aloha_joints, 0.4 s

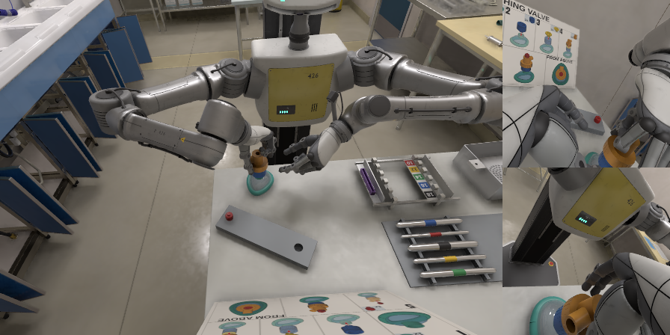R joints 77 75 -64 116 -45 79 95, 403 -164 952, 10 10 -99, -75 66 -1, 70, tips 12 8 134, 25 93 135, 6 94 136, -11 43 71. L joints 85 56 -66 132 -125 39 -59, 427 -91 973, -24 -81 -53, -96 28 0, 35, tips 13 -15 134, 16 -87 136, 6 -47 80, -11 -43 71. Torso joints 545. Camera 924 -185 1490, -68 0 -73, 5 100 -6
[1.489, 0.970, -1.146, 2.300, -2.182, 0.682, -1.029, 0.34, 0.013, -0.015, 0.134, 0.016, -0.087, 0.136, 0.006, -0.047, 0.080, -0.011, -0.043, 0.071, 1.351, 1.300, -1.121, 2.030, -0.790, 1.371, 1.654, 0.67, 0.012, 0.008, 0.134, 0.025, 0.093, 0.135, 0.006, 0.094, 0.136, -0.011, 0.043, 0.071, 0.545]

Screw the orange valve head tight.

[1.412, 0.815, -1.139, 2.299, -2.354, 0.797, -0.953, 0.34, 0.013, -0.015, 0.134, 0.016, -0.087, 0.136, 0.006, -0.047, 0.081, -0.011, -0.043, 0.071, 1.411, 1.305, -1.115, 1.993, -0.730, 1.418, 1.664, 0.67, 0.011, 0.008, 0.134, 0.025, 0.093, 0.135, 0.006, 0.094, 0.136, -0.011, 0.043, 0.071, 0.546]
